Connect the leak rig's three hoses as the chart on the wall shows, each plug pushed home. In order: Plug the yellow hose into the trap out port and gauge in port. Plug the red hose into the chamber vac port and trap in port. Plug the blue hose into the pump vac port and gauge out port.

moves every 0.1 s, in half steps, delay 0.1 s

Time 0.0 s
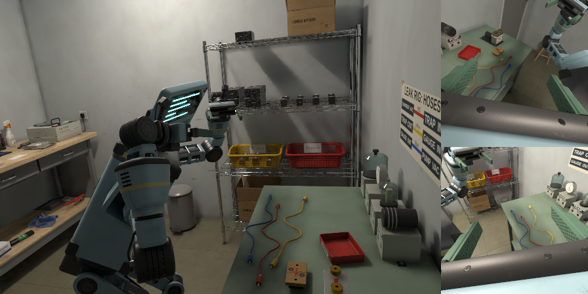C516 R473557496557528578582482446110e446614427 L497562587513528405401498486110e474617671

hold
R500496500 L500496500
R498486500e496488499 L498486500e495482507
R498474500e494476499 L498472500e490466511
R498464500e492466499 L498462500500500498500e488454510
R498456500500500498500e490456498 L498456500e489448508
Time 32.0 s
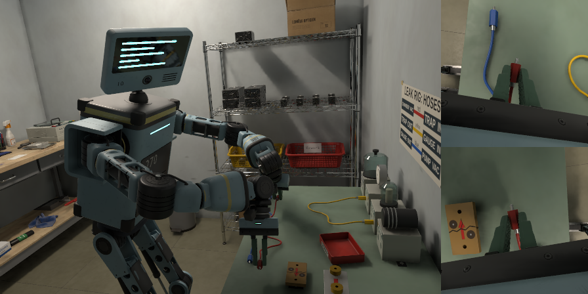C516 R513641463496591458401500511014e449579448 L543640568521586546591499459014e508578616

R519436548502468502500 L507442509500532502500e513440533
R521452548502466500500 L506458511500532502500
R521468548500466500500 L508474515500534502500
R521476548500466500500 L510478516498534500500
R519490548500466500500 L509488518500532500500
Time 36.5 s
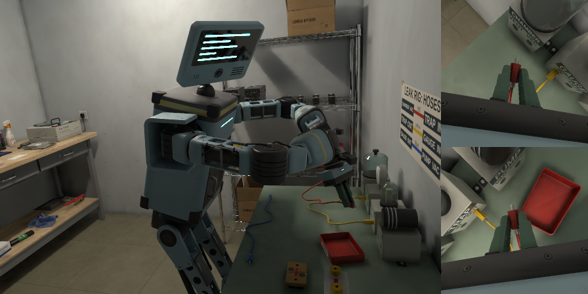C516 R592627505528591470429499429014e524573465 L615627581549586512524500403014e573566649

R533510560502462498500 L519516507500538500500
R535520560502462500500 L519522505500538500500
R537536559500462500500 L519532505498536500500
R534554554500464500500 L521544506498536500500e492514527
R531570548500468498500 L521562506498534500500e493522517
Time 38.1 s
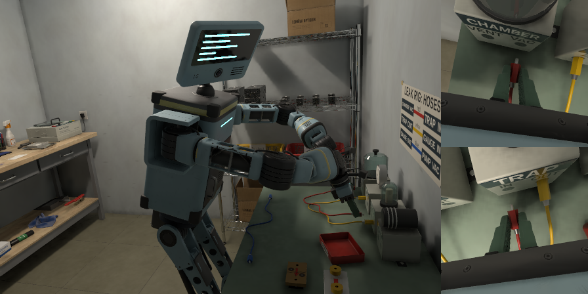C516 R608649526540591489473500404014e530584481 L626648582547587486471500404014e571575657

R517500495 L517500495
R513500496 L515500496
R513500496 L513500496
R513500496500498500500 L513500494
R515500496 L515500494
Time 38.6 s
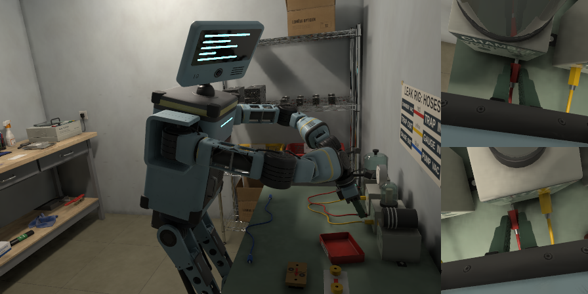C516 R612649525540591489474500403014e531584483 L630648581547587485470500404014e571575655

R517500495 L517500495
R523500494 L524500492
R532502491 L532502489
R538502488 L538502488
R545502487 L541502486
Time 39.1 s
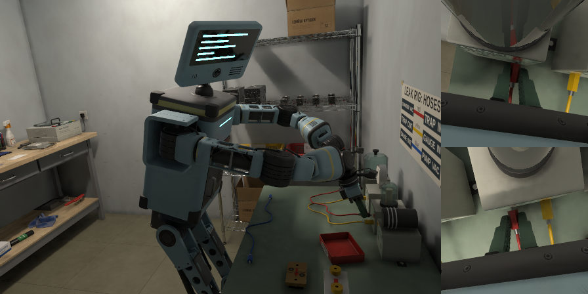C516 R614648524537592489474499403014e532584487 L632648580546588487471501404014e572576651

hold
hold
R526502492 L528502490
R515502496 L517500493e501492506
R506502499 L507500497
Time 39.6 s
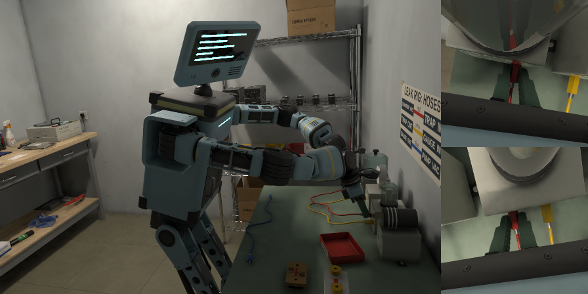C516 R615648524537592489474499403014e533584486 L632648580546588487471501404014e572575652

R498502500 L498500498
R498500500 L498500498
R498500500
hold
hold
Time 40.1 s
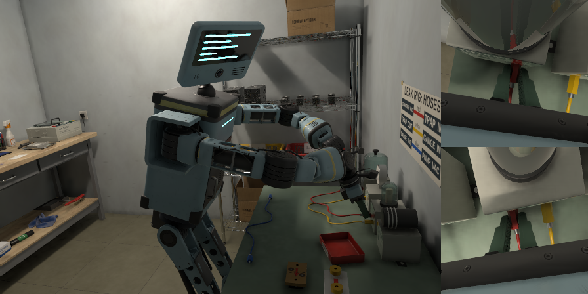C516 R615649524540591490475500403014e532584484 L632648581547587486471500404014e572575653

R498500500500500500518 L498500498500500500518
hold
R498500500
L500500502
R494490501 L495490503
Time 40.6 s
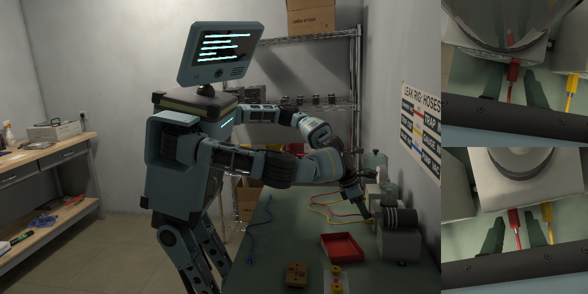C516 R614649524540591490475500403032e532584484 L632648580547587486471500404032e572575653

R484470501500502500500 L487474504
R467450491500506500500e492466464 L470454499500496500500
R443440475500514500500 L449444492500490502500
R434448457500524500500 L443450487500482502500
R436468447500532500500 L454468486502474502500
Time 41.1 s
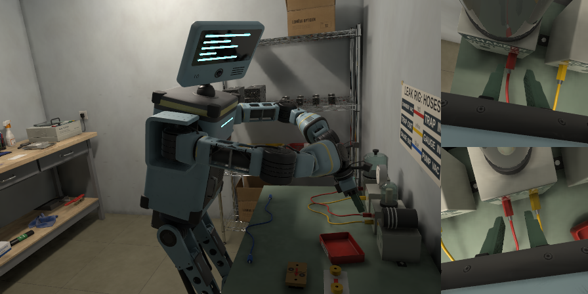C516 R605638521540591487468500405032e528577472 L624638580548587488475500403032e571570656

R446484445500536500500 L466484484502468502500
R454492446500538502500 L476490484502466502500
R458498447500538502503 L482494487502466502503
R460500449500538500500 L484496489500468502500
R460500449498538500500 L486498490500468502500e506496464
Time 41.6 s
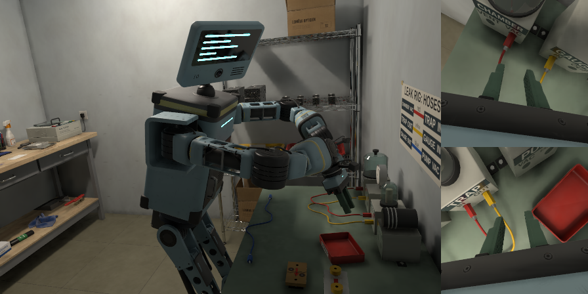C516 R592635506533591475438500421035e521577462 L616635576547588502505500400035e573569648

R460500449498538502500 L486500488500466502500
R461500451500536502500 L488500488500468502500
R463502451500534500500 L487500490501470504500
R470500463500528500500 L491498490502476502500
R480498474500520500500 L493500493500482500500
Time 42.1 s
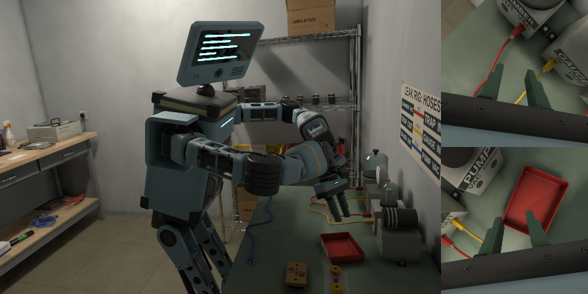C516 R581635493523591465416500446035e516578456 L612634573543589515534500406035e574570639

R488500486500510500500 L496502497500490500500
hold
hold
hold
B497500501
B487500505
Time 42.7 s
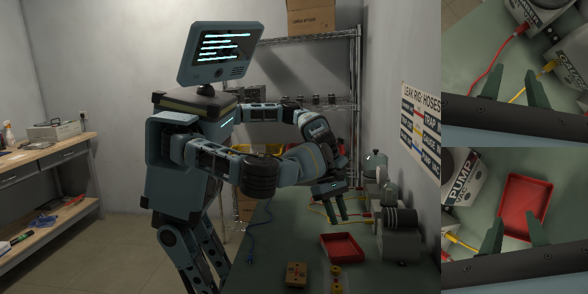C516 R579635490520591464412500452035e514578455 L612634572542589518540500408035e574570637

B474499511
B461498517
B450498522
B442498525
R498498500 B438497526
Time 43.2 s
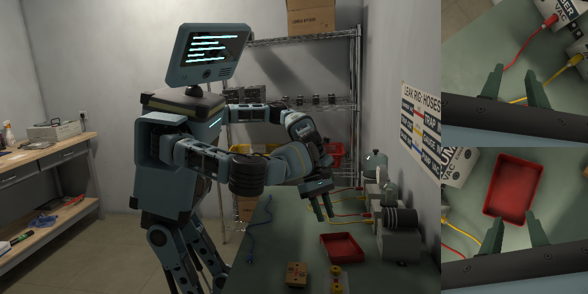C516 R566635501522591465415500447035e501578463 L593634585540589520545500411035e549570649

B437497527
R498498498500502500500 B440497526
B445498524
B453498520
B464499516
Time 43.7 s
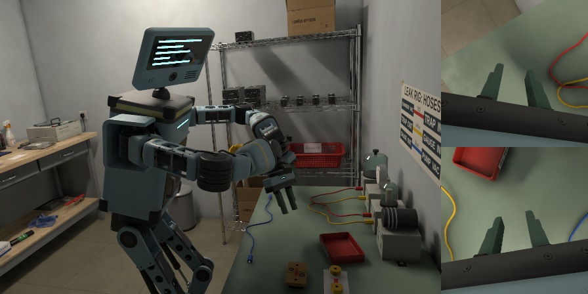C516 R540634518525591467420500440035e481578474 L560634604539589524553500415035e511570663

B476499511
hold
hold
L506504499
hold
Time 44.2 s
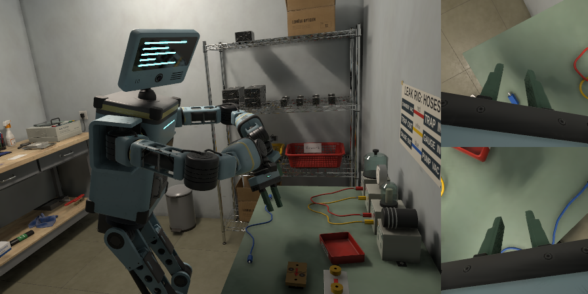C516 R534635522526591468422500438035e477578476 L552634608538589525555500417035e504570666

hold
hold
hold
R502502500
hold
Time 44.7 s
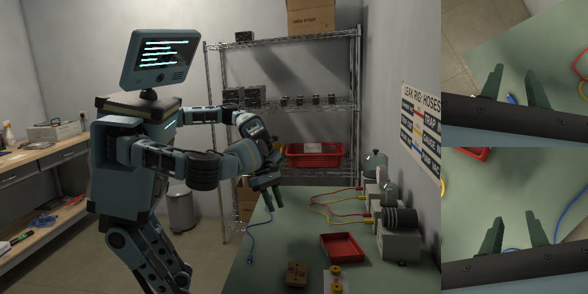C516 R534635522526591468422500438035e477578476 L552634608538589525555500417035e504570666

hold
R490502488500508500500 L494502497500494500500
R480504474500518500500 L491504492500486500500
R469506456500526500500 L488508486500476502500
R458508445500534500503 L484508483500470502503
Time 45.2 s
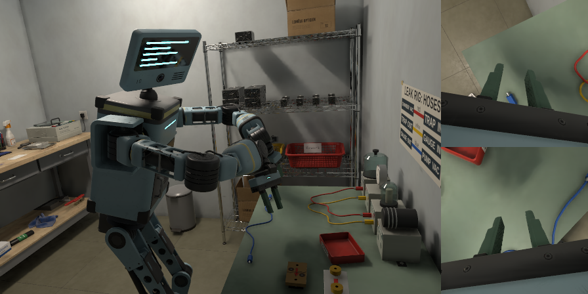C516 R532635518523591466417500445035e475579473 L550635607536589528561500421035e504571663

R455510442500538500500 L481510481500466502500
R455508442500538500500 L481510481498466500500
R453508442500540500500 L479512480498466500500
R452510444498538502500 L479512480500468502500
R453512442498538502500 L481514479500468502500
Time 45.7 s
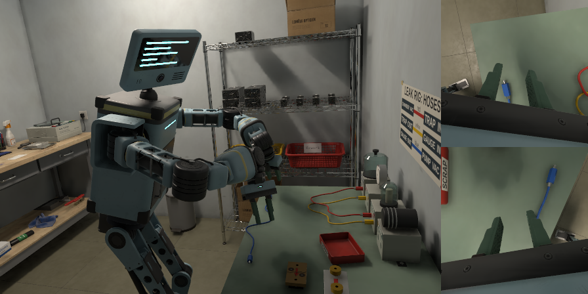C516 R519638503510591460403501477038e466581463 L545638602525590536582500443038e505575653

R453514440500538500500 L479516478498468502500
R451520437500536500500e456498462 L477518478498468500500
R451526439500532500500 L480520476500470500500
R461524453500524500500 L483520481500478500500
R477518470500514500500 L488516486500488500500
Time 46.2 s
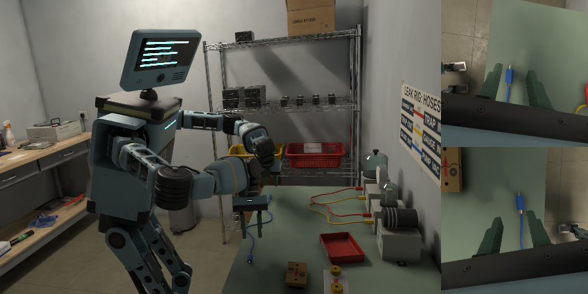C516 R507643486496591459400500509038e454581454 L540643596513591540595500469038e504580645

R488510486 L493510493500494500500
R497504495
L500500500
hold
R500502500 L500502500
R502510498 L502510500
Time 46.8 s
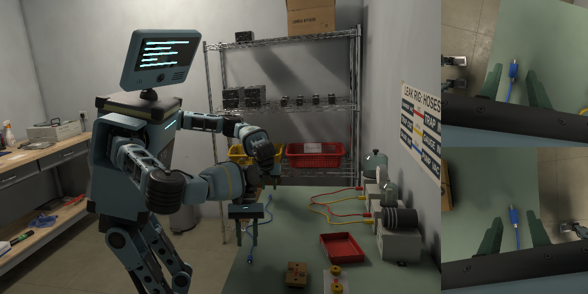C516 R505645484495591459401500513038e453582453 L538645595512591540596500473038e504581644

R505520497500502502496 L502520500500498502496
R505530497 L502532500498494502500
R505536497 L502538500498494500500
R503538496 L502538500500496500500
R502534498 L500532498
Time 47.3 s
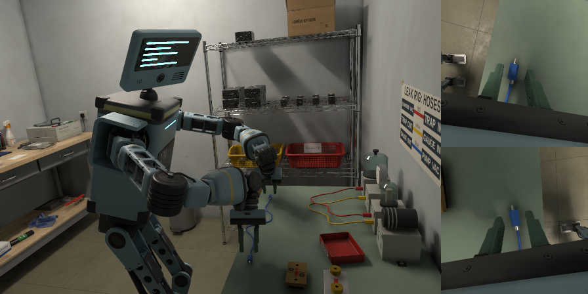C516 R506652483493591459401499514034e454585455 L539652595510591540597500476034e503586642

R500524500 L500522500
R500514500 L500514500
R500506500 L500506500
hold
hold
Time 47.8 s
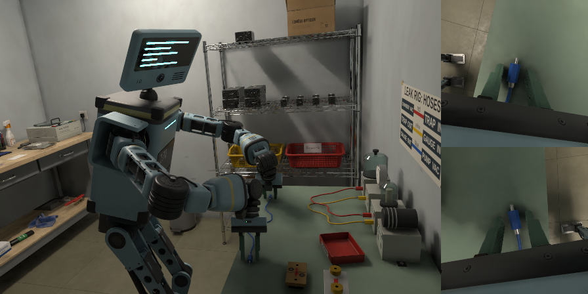C516 R506656483494591459401500514034e454587455 L539656595510591540597500477034e503587641

R500502500500500500466 L498502500500500500466
hold
hold
hold
hold
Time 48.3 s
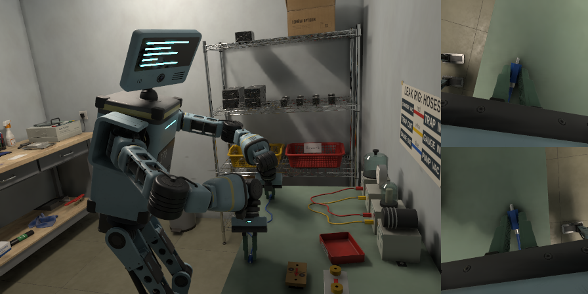C516 R506656483494591459401500514014e454587455 L539656595510591540597500477014e503587641

hold
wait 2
R503482509 L499484494500502502500
R507458517500496500500 L498462488500504502500
R518430527500488500500 L503432482500512500500
R524416536500480500500e525464508 L505418483500520500500
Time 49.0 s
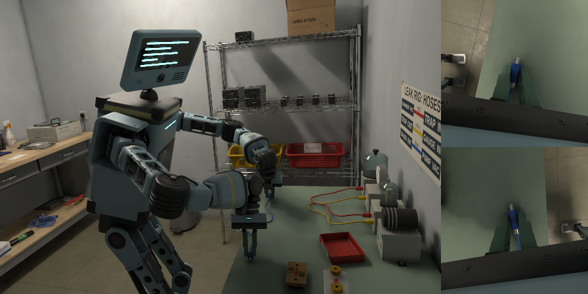C516 R507651485495591459401500512014e456584456 L539650593510591540597500474014e504583641

R532410540500472500500 L510414486498526500500
R532418540500468500500 L514422490498528502500
R533438536502466502500 L515438494500530502500
R535456534502464502500 L514454498500532500500
R536470530500464500500 L516470503500532500500
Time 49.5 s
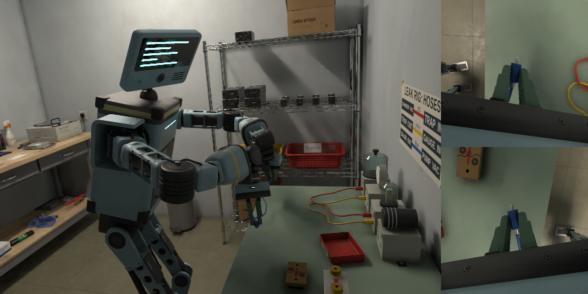C516 R515630495506591459401499484014e463576459 L542631590520591535587501450014e506572644

R534480530500464498500 L517478505498532500500
R532488528502464500500 L517486507498532500500
R532492528502464500500 L519492509498532500500
R532496526500466500500 L517498509500530500500
R529500523500468500500 L515498509500528500500
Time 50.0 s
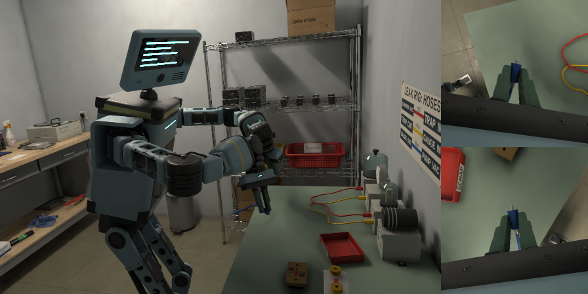C516 R524626503519591464412499452014e466574462 L546626592529592527568500427014e506569651

R521500518502476500500 L511500506498520500500
R513500510502486500500 L508500503498512500500
R505500505 L502500500500506500500
R502502502500498500500
R500502500
